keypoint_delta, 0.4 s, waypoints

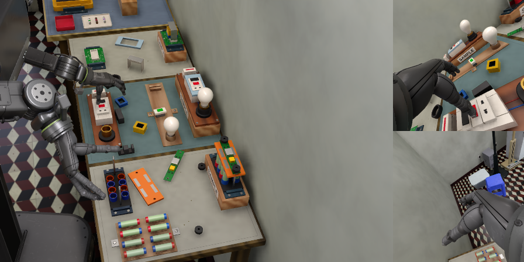R -129 810 672, 92 39 -2, -20 44 -88, 81, tips 13 -10 103, 18 89 104, 3 90 105, -11 90 102, -24 88 86. L -223 1243 1380, 26 96 6, -90 26 -35, 81, tips 14 15 102, 20 -82 105, 5 -82 105, -8 -34 55, -18 -33 50. Base. Camera 1339, 5 71 70, 100 -6 0

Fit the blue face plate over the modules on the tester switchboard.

R499500500 L508491656519500510469493562t499490503i500500500m500500500r500500500l500500500 B500500500
